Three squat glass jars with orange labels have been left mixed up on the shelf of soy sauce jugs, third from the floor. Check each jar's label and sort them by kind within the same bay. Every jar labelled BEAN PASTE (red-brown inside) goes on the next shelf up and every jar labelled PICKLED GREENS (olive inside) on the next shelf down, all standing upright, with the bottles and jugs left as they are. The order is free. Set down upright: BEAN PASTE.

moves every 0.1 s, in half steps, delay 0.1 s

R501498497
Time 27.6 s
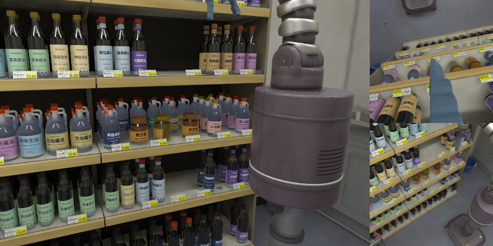C513 R529460566500600500407499462116e562381520

R503500501504498503500
R502506504509498504500
R502514508513496507500
R503526510519492510500
R502530517526490513500
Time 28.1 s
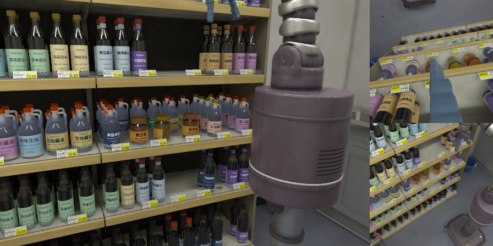C513 R528464568496600507409499459116e565381517

R502530517528490514500
R501534518528490514500
R501534518531490515500
R502532517529490516500
R503528514526490513500
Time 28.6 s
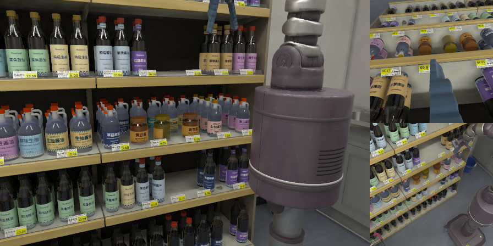C513 R528474574481593530413499450116e575383505

R501522511522494511500
R501512506515496507500
R504504503509498504500
R501500502
hold
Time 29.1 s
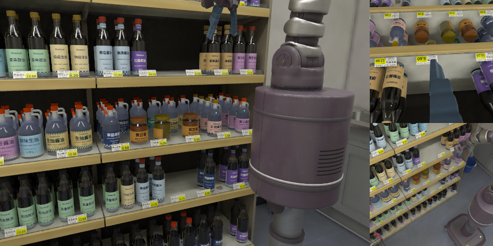C513 R528478576473587542416500446116e581386499

hold
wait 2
R503496496
R504496495
R503496496
hold
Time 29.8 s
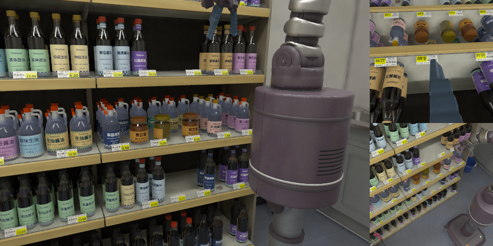C513 R528478576473587542416500446116e581386499

hold
hold
R501502497
R501508497e503512501
R503516496e503522501
R504524498e502528499
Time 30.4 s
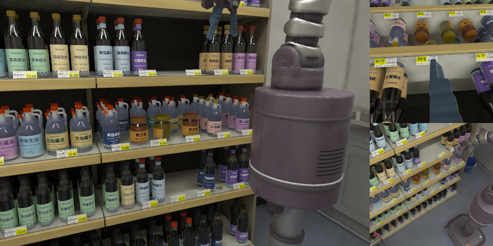C513 R528480576473587542416500446116e581387499

R502530499e500534500
R499536498e500538500
R501542497e498542501
R501550497e498544501
R501544497e498542501
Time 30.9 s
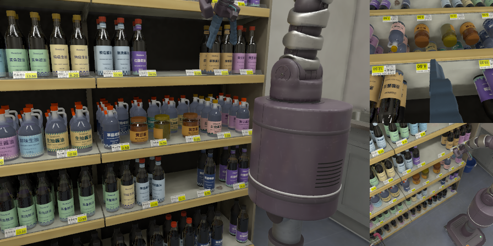C513 R528490576473587542416500446116e581397499

R501536497e500540500
R502536499e502540499
R502536499e502540499
R501536497e502540499
R501538497e500542500
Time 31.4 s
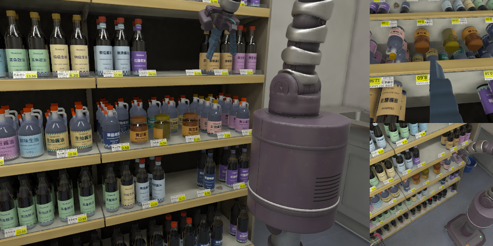C513 R528502576473587542416500446116e581408499

R501540497e500542500
R502538499e500542500
R502538499e499542498
R501540497e500542500
R501540497e500542500
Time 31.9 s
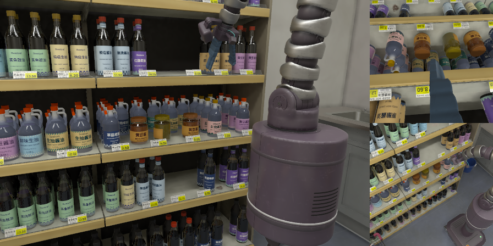C513 R528513576473587542416500446116e581420499

R501540497e500542500
R502538499e502540499
R502536499e500538500
R501534497e500538500
R501534497e501540497
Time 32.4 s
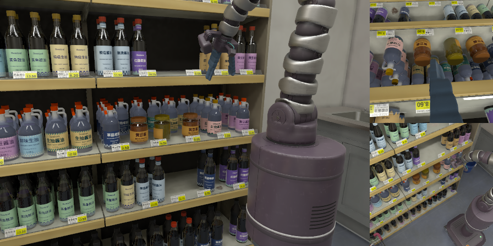C513 R528525576473587542416500446116e581431499

R501538497e501542497
R502540499e500542500
R502540499e500542500
R501538497e500540500
R501538497e500540500
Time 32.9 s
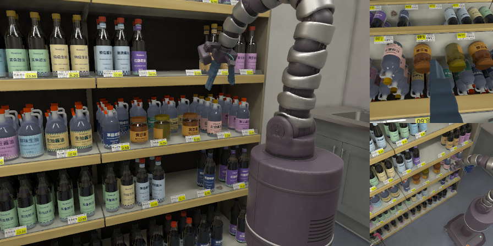C513 R528536576473587542416500446116e581442499

R501536497e500540500
R502538499e500542500
R502538499e500542500
R501538497e500542500
R501540497e500542500
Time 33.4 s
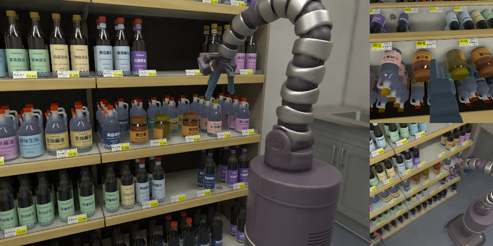C513 R528547576473587542416500446116e581454499

R502538499e500540500
R502536499e500538500
R501530497e502536499
R501524497e503534496
R502516499e501526497
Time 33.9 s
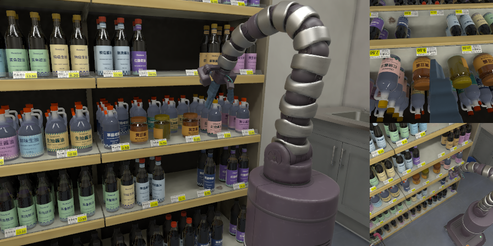C513 R528558576473587542416500446116e581465499

R502508499e500514500
Re500504500
hold
hold
R491510509504500503500
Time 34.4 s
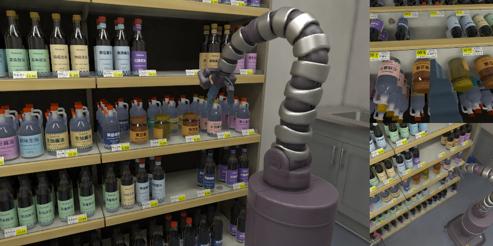C513 R529561576473587542416500446116e581468499

R480524522510502506500
R468540538514506508500
R457548551520508512500
R451556561524510514500
R450558564527510515500
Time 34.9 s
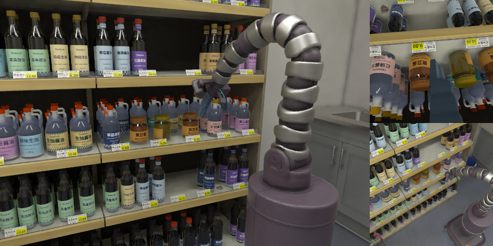C513 R520571586470579553413500450116e573473503

R447558570532508517500
R448558567532508517500
R452550563530508518500
R458540557529506516500e405588518
R470530541524504510500e428574514
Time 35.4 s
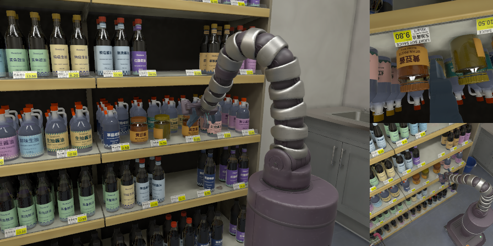C513 R506587604466559573410500457116e546492510

R482516526517502507500e451554506
R492506514510502506500
R499498503
hold
hold
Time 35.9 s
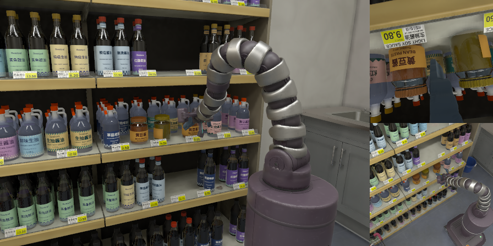C513 R503591609465550579409500459116e535504512

hold
hold
R501498502
hold
hold
hold
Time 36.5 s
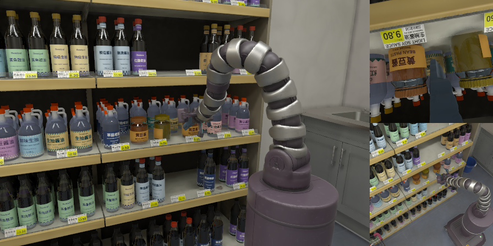C513 R503591610465550579409500459116e534504512

R503500514
R504504532
R500514546
R495518553
R483518557
R478518555
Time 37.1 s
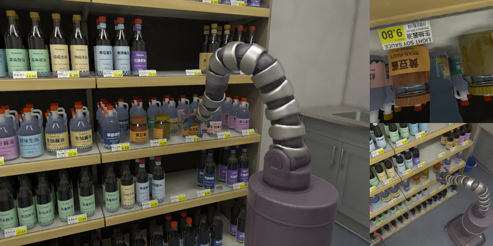C513 R502595619465550579409500460116e534507522

R480522552
R480514547
R488512536
R495504523
R500498512
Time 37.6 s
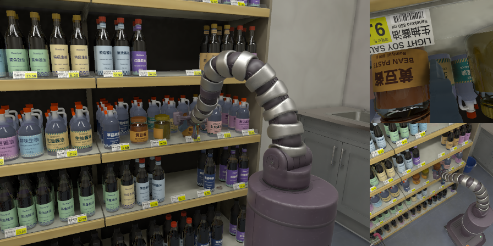C513 R497601633465550579408500460116e530514534

hold
hold
R501496497500498500460
R502496499500500500460
R502496499500500500460
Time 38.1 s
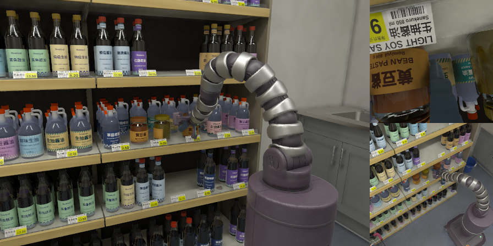C513 R496601635465550579409500459112e531515536

R501498497500500500460
R501498497500500500490
R501498497500500500490
R502498499500500500490
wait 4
R501480497
R503462496
R505440488
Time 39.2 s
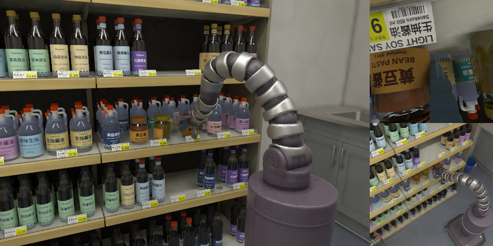C513 R497600635465550579409500460101e531514536

R511426478
R512438475
R510456481
R504474491
R501486497
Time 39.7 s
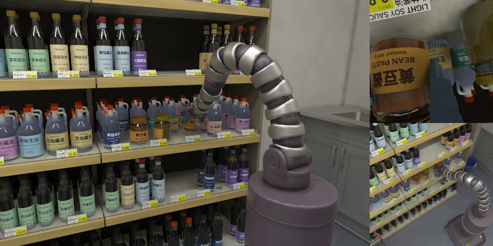C513 R499588630464550579409498460101e536504529

hold
hold
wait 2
R503490496
R503488496
hold
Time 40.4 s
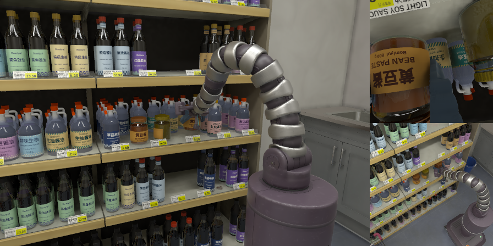C513 R499587630464550579409498459101e537503529

hold
R504492498503500496500
hold
R506488490502500495500
R513482474
